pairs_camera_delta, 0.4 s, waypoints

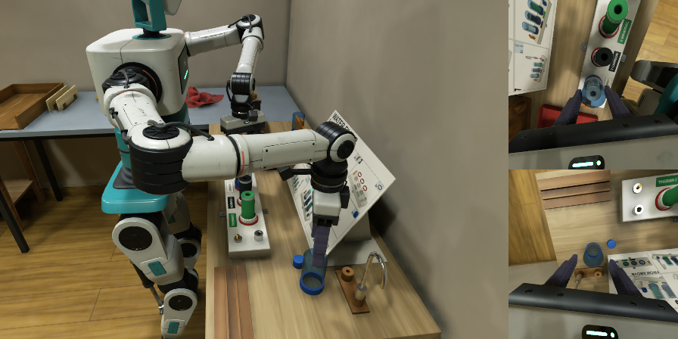R 140 171 714, -1 85 52, 15 -51 84, 76. L -35 -21 1041, 0 85 52, -87 26 -42, 55. Base. Camera 648, 0 -85 -52

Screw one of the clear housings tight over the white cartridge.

R: position x=+0 y=-1 z=+0 | L: position x=+1 y=-1 z=+2 rotation rx=-0.2 ry=+43.6 rz=+26.6 grip=-8 | base forward=+0 left=+0 turn_left=+0.0
